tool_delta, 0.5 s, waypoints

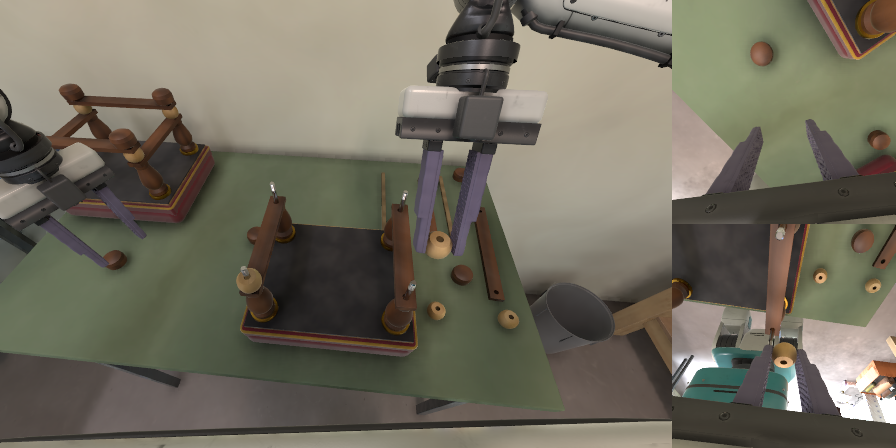R 124 277 190, -4 86 -50, 100 0 -9, 32. L -383 407 272, 7 100 -5, 56 1 83, 60. Base. Camera 539, 0 79 62, 100 0 0

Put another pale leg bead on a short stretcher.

R496494503501501500468 L611476572499509498500 B500500500
